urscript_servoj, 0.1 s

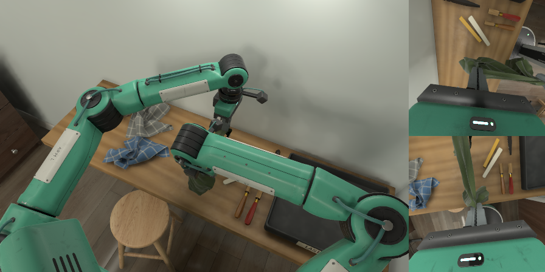R joints 118 22 -95 114 -79 84 -90, 486 -9 229, 26 1 -96, 1 -100 -1, 3. L joints 102 8 -84 63 102 -104 -32, 663 -7 230, -9 -2 -100, -100 0 9, 2. Torso joints 579. Base. Camera 133 -191 927, 53 26 -80, 44 -90 0
servoj([2.0601, 0.3819, -1.6580, 1.9863, -1.3867, 1.4737, -1.5654]) # right
rq_move(249) # right
servoj([1.7722, 0.1425, -1.4633, 1.1038, 1.7771, -1.8166, -0.5631]) # left
rq_move(251) # left
set_torso([0.579])
set_base([0.000, 0.000, 0.0000])

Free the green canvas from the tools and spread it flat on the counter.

servoj([2.0796, 0.3859, -1.6595, 1.9807, -1.3677, 1.4814, -1.5789]) # right
rq_move(255) # right
servoj([1.7842, 0.1280, -1.4639, 1.0798, 1.7699, -1.8217, -0.5742]) # left
rq_move(255) # left
set_torso([0.580])
set_base([0.000, 0.000, -0.0001])
